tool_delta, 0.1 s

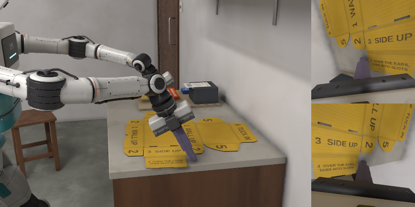R 103 482 963, 45 89 1, 89 -45 3, 0. L 85 481 1382, 56 83 2, -83 56 -3, 0. Base. Camera 1337, -1 31 95, 100 2 0

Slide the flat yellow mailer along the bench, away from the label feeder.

R500489496501500499500 L500511494499500500500 B500500500
